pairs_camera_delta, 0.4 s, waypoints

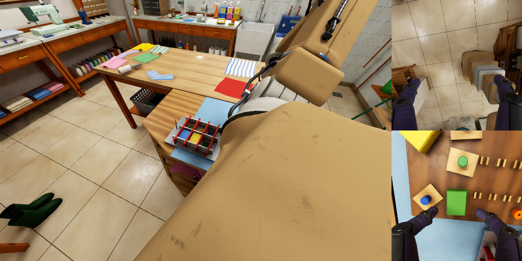R 302 -79 692, 0 64 77, -33 73 -60, 66, tips 0 -41 146, 0 41 147. L -443 306 39, 0 64 77, 50 -66 55, 126, tips 0 75 146, 0 -74 147. Base. Head -60 50. Camera 566, 0 -64 -77

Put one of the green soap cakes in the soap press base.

R: position x=-2 y=+23 z=+30 grip=-13 thumb thumb_x=+0 thumb_y=+4 thumb_z=-1 index index_x=+0 index_y=-5 index_z=-1 | L: position x=+1 y=-1 z=+0 rotation rx=+0.1 ry=+0.1 rz=+0.0 | base forward=+0 left=+0 turn_left=+0.0 | head pan=+0.9 tilt=-0.1
